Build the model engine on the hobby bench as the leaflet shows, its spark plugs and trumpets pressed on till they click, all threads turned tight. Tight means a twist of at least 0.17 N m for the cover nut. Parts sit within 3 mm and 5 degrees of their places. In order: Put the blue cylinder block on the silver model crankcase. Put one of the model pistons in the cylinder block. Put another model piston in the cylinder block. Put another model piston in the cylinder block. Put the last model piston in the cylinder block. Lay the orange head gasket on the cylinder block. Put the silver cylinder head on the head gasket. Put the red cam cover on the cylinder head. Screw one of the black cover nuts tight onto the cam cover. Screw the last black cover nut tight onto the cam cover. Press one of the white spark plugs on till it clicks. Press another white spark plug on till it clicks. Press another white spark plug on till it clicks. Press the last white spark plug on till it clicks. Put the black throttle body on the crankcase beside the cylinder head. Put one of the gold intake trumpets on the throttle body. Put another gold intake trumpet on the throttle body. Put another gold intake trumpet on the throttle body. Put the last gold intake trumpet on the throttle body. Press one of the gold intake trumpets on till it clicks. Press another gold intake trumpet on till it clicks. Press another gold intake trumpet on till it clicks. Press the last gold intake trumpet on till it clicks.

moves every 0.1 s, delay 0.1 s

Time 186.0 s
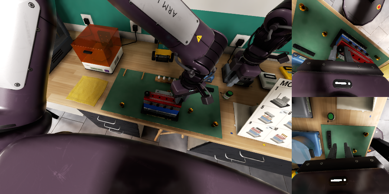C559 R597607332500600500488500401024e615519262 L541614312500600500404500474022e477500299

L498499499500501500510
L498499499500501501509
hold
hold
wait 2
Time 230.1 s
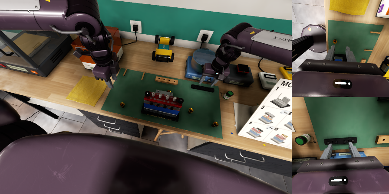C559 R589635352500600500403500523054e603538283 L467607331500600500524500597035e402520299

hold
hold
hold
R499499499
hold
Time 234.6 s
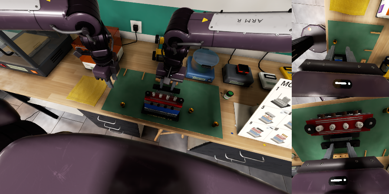C559 R528617331500600500403500525040e585526290 L467606331500600500524500597035e403520299

R501504499
R501501499
hold
hold
hold
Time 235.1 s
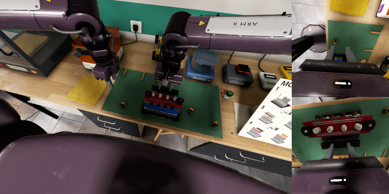C559 R527618331500600500403500525040e585527290 L467606331500600500524500597035e402520299

hold
R502499499
hold
R502499498
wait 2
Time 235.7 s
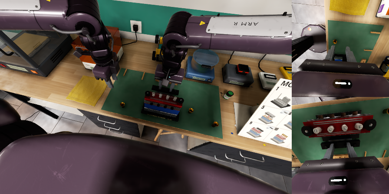C559 R528618331500600500403500525040e586527290 L467606331500600500524500597035e402520299

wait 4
R500501499
R500502500
R501503499
R501504499
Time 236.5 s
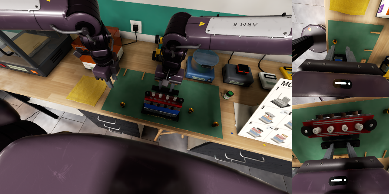C559 R528619331500600500403500525040e585528290 L467606331500600500524500597035e402520299

R501504499
R501503499
R500502498
R500501498
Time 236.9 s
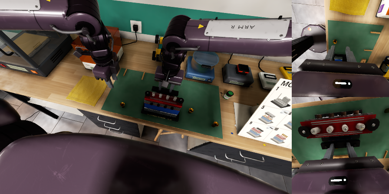C559 R528621331500600500403500525040e585529291 L467606331500600500524500597035e402520299

hold
hold
R501501499
R501503499
R501503499
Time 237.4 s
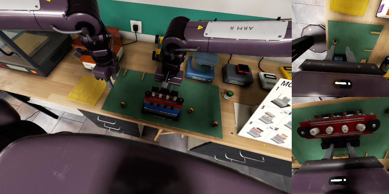C559 R528622331500600500403500525040e585529291 L467606331500600500524500597035e402520299

R501502499
hold
hold
R500500498500500500510
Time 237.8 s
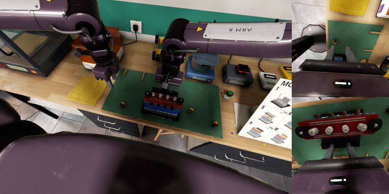C559 R528623331500600500403500525040e585530291 L467606331500600500524500597035e402520299

hold
hold
R501500499
R501498499
R501493499
